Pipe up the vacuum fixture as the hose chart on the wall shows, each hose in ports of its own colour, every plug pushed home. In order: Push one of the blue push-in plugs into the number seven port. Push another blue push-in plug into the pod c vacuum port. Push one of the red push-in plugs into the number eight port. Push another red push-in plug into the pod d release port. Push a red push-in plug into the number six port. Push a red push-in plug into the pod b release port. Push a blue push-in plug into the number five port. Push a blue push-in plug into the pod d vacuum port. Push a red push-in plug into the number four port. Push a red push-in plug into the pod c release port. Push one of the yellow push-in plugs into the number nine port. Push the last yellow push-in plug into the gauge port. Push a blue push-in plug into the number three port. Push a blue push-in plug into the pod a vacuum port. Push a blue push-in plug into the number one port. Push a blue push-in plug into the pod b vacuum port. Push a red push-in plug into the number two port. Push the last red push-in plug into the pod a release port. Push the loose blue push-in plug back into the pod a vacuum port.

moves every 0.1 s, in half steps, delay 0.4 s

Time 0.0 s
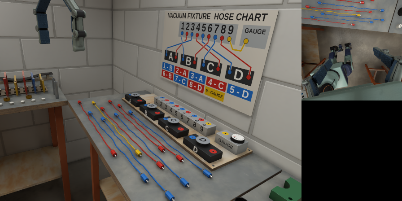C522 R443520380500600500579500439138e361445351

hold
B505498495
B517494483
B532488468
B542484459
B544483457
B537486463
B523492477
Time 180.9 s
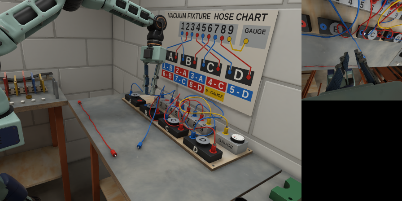C522 R501572458492593465584487448023e430484444

R490554421472484519500
R492556438475486517500
R495550454482490513500
R498536473490494506500
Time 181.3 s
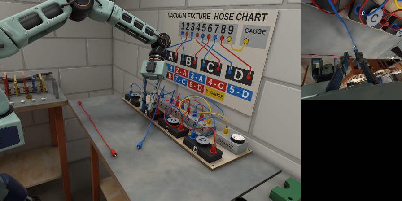C522 R498581436482580442592493462023e436492445

R498522483494498502500
R499510493
hold
hold
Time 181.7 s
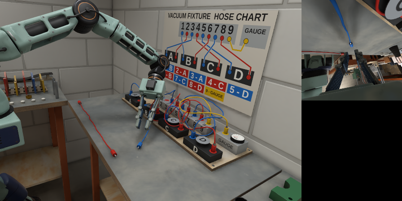C522 R496592422479565427596499472023e439503448

R500502500
R499508496
R498516491
R497524487503500500500
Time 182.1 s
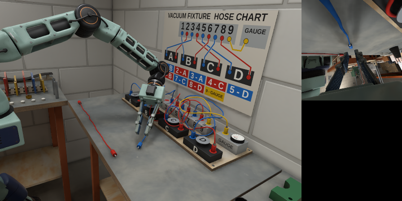C522 R496595420479563425596500473023e440505448

R495530485
R497526487
R499522493
R499516496e495510507
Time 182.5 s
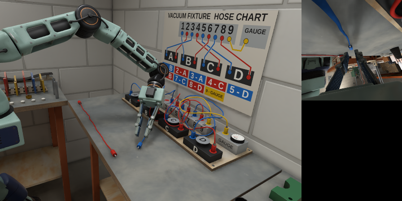C522 R496598419479563426596500473023e440506448

R499510498500500500476e495508507
hold
hold
hold
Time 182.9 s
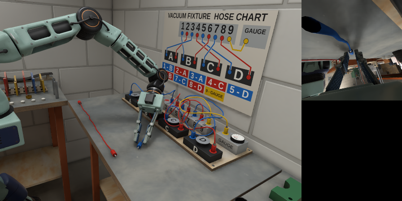C522 R495603416479564426596500473023e441507448

hold
R500492503
R501480507503500497500
R505462515508504493500
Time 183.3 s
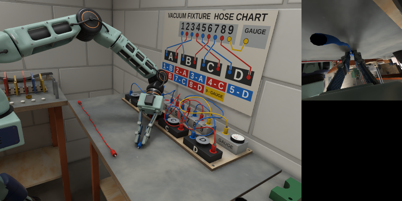C522 R495604416479564426596500473014e441508449

R507446520513506491500
R506434529521510484500
R506426537528514478500
R507422547533516477500
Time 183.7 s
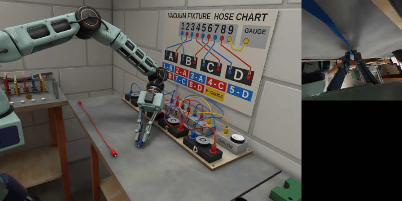C522 R495601417480566427596499473014e440507449

R505426554534516475500
R506434561536516474500
R505442567536518474500
R505452573537518473500
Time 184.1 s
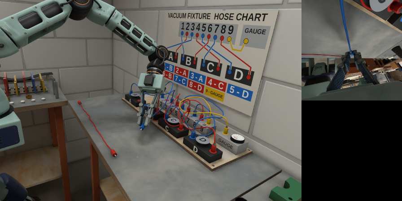C522 R497586424484580442593492464014e435490444

R505464575537516473500
R504472578539518472500
R504480581539518472500e452462478
R503484582537516473500
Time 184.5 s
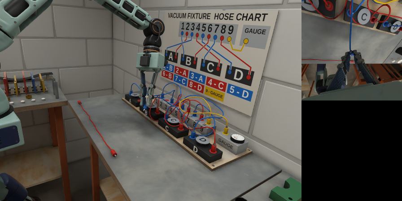C522 R498573438496594467585486449014e426473436

R501486584537516473500
R503488582539518472500
R501492581539518472500
R500496582536516471500
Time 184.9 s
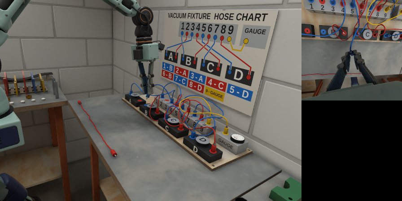C522 R499567456515599494574485434014e416463430

R499502581535516473500
R499516572530514477500
R500530558525510481500
R500546540516506488500
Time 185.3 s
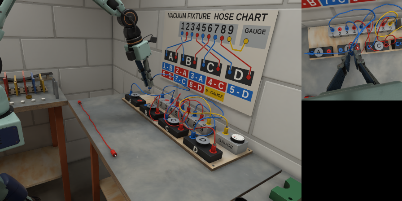C522 R500565474536591519562492422014e407457427

R497558521508502493500
R491564505503500497500
R486560493
R482548489
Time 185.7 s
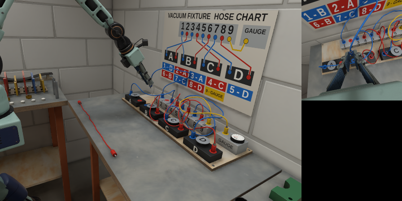C522 R499569488553579532553499415014e405458430

R484538490
R489526494
R495516497
hold
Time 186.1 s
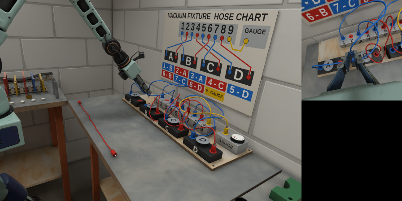C522 R497582489555577534552500415014e411462432

R500502500
hold
hold
R499510498
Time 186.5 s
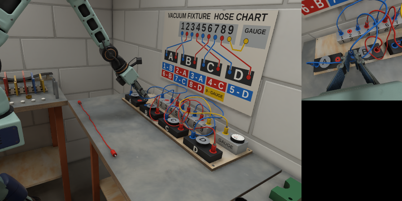C522 R495587488554577534552500415014e415464432

R499522498
R500524500
R500520500
R499518498498500501500
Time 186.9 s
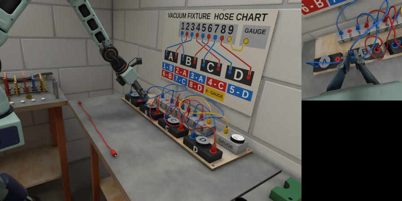C522 R495588488554577534553500415014e415464432

R497524500495500504500
R497532500495500507500
R496536498
R496532498
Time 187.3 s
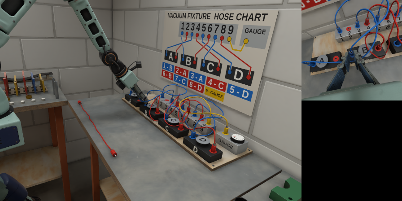C522 R495592488555577534553500415014e418466433

R494526500
R496514498
R496502498497500503500
R499496498500500500500
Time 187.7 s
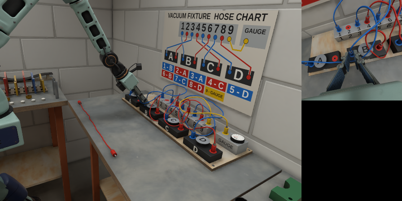C522 R495594488555577534552500415015e419467435

R499492498
hold
R499492498502500499500
hold
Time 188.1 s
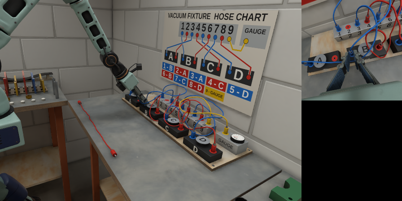C522 R495594488554577533552499415014e418467435

hold
R499498498500500500500
hold
hold
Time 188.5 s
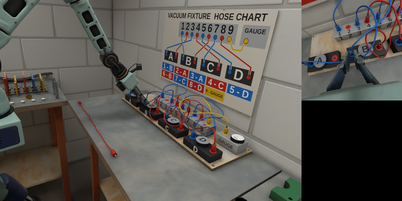C522 R495594488554577533553500415014e419467434

hold
R500500500
hold
hold
hold
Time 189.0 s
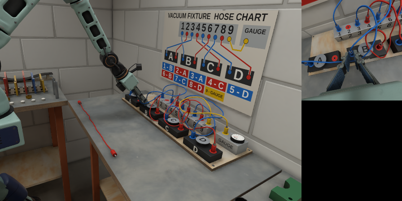C522 R495594488554577534553500415014e419467434

R500500500500500500510
R500500500500500500509
hold
hold
hold
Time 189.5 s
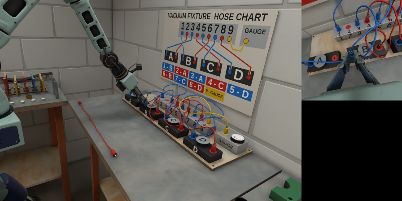C522 R495594488554577534553500415015e419467434

R497494497
R493486495
R485472492499500498500
R474462485494498500500
R468456478489494502500
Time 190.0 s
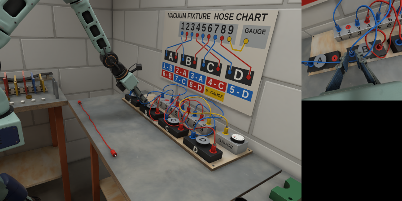C522 R495594488554577534553500415023e419467434

R465454469478488506500
R470464462470482508500
R475478456461478510500
R484496445457476511500
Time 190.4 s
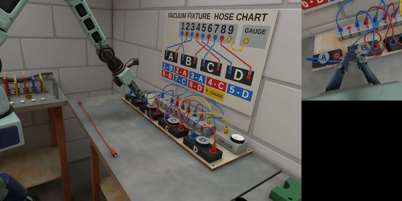C522 R491587485554578532554498416023e413463432

R486508438455476510500
R488514428454476511500
R488514423451476511500
R486512432454474511500
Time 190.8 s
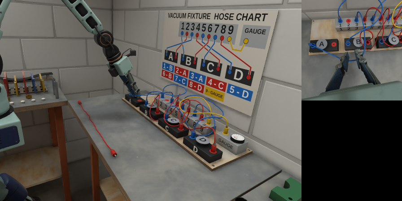C522 R485580477545587520566483427023e399458432

R486516438454474511500
R487516440454476511500
R486516438457476511500
R486516441457476511500
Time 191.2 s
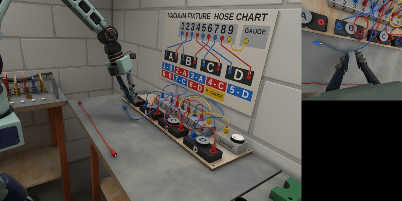C522 R482583462536593496580468450023e396460437

R486516441458476510500
R486516441458476510500
R484516439458476510500
R484516439458476510500
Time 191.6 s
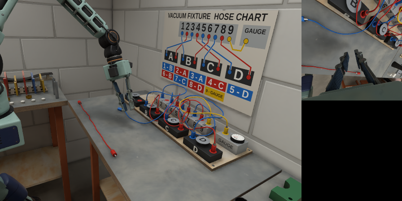C522 R479586448531591472590463478023e395465442

R484518439458476510500e480544541
R483518438457476511500
R484516439458476510500
R483518438458478510500
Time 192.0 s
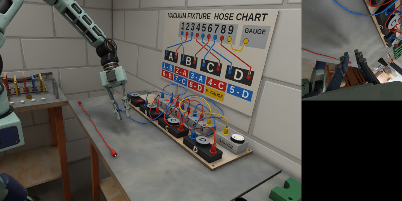C522 R475589435531581450594468507023e393471449

R483518438458478510500
R484516442464480507500
R485514447471482506500
R487510458481488506500
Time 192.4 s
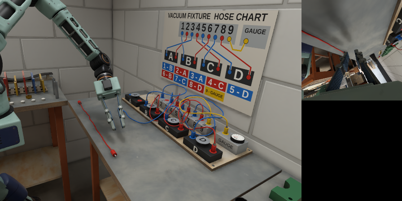C522 R472593421536564433593482533023e389481458

R492508473490494504500
R495504485496498501500
hold
hold
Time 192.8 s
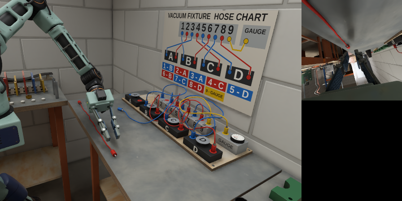C522 R469596409543548424587498549023e384493465

R502502499
R503506495
R506512492
R509520486
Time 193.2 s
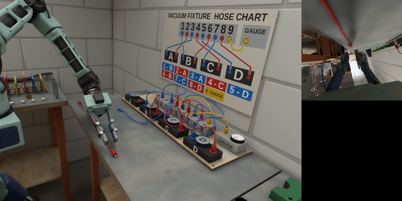C522 R468597406544546423586500550023e383496466

R510526484
R509524486
R505520493
R502514496
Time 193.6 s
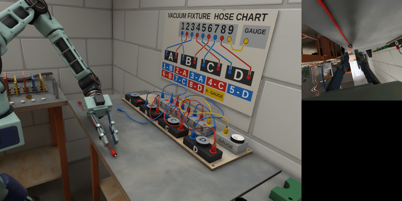C522 R469599405544546423587500550023e384497467

R502510499500498500476
hold
hold
hold
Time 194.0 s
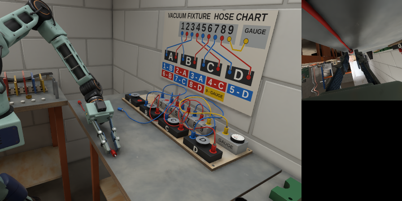C522 R470604402544546423587500550023e386502469

hold
hold
R500498500
R497492503
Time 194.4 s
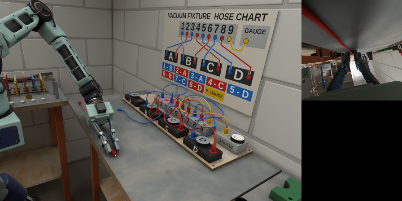C522 R471605402545546423586500551014e386503469

R497482505503502500500
R498466513507506499500
R500454521511510498500e497442476
R507444536519514494500e504428465
R518442551525518492500e517422456
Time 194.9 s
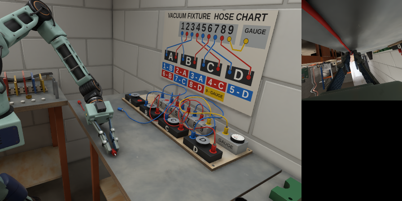C522 R470603402545547424586500550014e386503469

R533442562530522492500e529426451
R543444571533524492500e534438454
R547444576535526491500
R546444577535526491500
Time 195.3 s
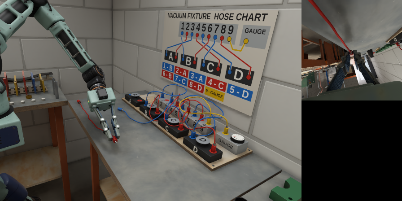C522 R471593409540554426590492542014e386490464

R547442578536526490500
R546444577536526490500
R546444577537526491500
R546444577537526491500
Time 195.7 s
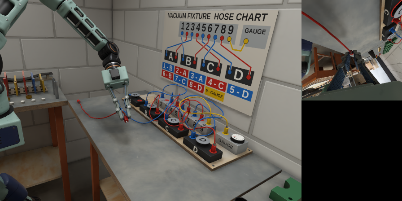C522 R480580425530570436595478521014e393475453

R546446574536526490500
R544450575536526490500e524498487
R543460577536524490500e523504493
R545468580537526491500e527506495
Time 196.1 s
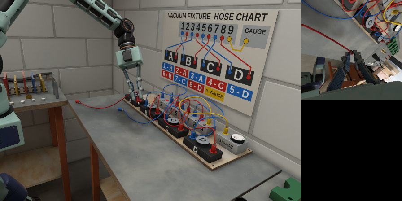C522 R490567442524584452595469494014e401469445

R545480580537526491500e531510499
R547488581536524490500e530514501
R545494583538526488500e527516503
R545498583538526488500
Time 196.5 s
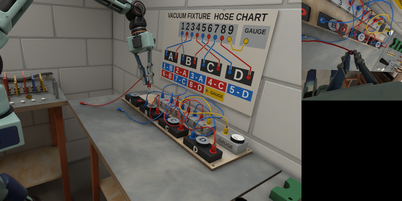C522 R500557459523593471588468466014e407468442

R545500583539526490500
R544502581537524491500
R541506578536524490500
R536518569535524488500
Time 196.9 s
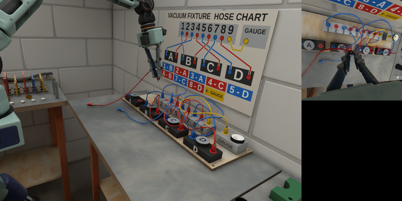C522 R510554477526596492577475441014e414472443

R529532554532522491500
R520550538526518493500
R511568522517512496500
R505576509509506495500
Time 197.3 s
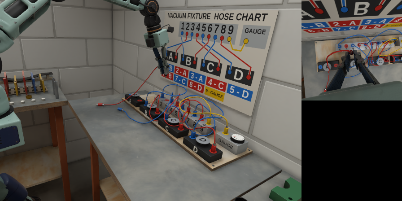C522 R519555494533594512562488423014e419476444

R501578502e503522516
R499570498502500499500e506524516
R497558500
R499546498
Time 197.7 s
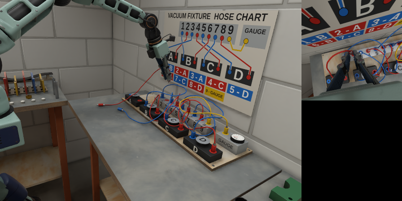C522 R523567502539589523552499415014e421479446

R499532498
R500520500
hold
hold
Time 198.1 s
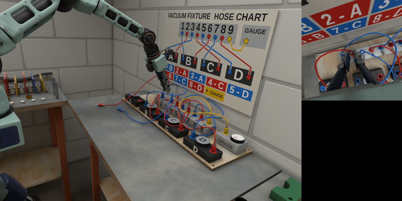C522 R523581502540588524552500415014e422484449

hold
R499510498
R497522500498500501500
R499524498
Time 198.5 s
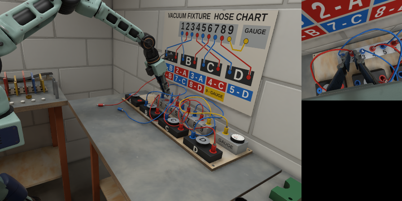C522 R523584502540588524552500415014e423486450

R500520500
R497518500500500503500
R496524501
R494532500498500504500
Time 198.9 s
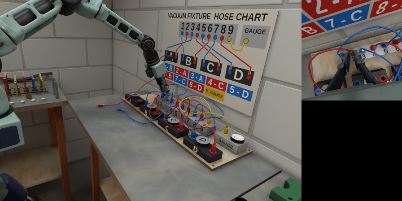C522 R523587502539589524552500415014e423487450

R493536501497500505500
R493534501
hold
R494514500498498504500
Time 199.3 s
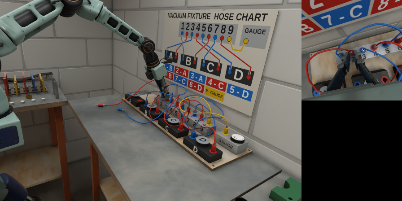C522 R523589502540589524552500415014e425488451

R496504498497500503500
R497498500498500501500
R499494498500500500500
R499492498
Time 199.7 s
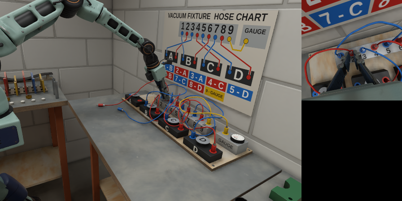C522 R523591502539589524552500414014e425489451

hold
hold
R499498498
hold
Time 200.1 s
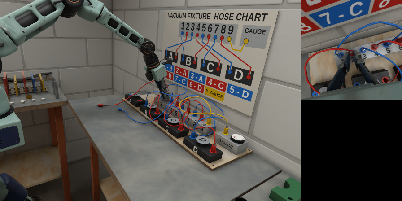C522 R523591502539589524552500414014e425489451

hold
hold
R500500500
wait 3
R500500500500500500510
R500500500500500500509
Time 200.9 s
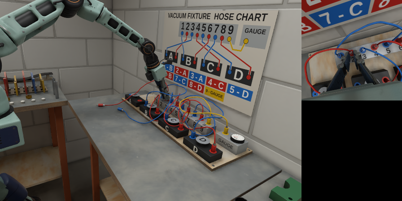C522 R523591502539589524552500414014e425489451

hold
hold
R499498498
R496490498
R493480495
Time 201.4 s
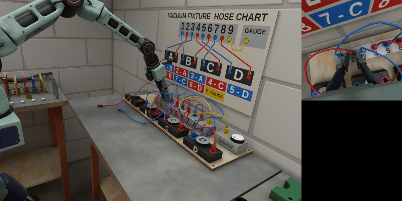C522 R523591502539589524552500414023e425489451

R486464491
R478448487497502505500
R471428482495504515500
R466418482491506523500
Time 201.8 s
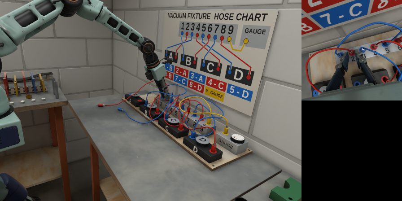C522 R522589501539589524552500415023e424488451

R459420483489510533500
R446432486487512540500
R434458491484512543500
R421486500484512543500
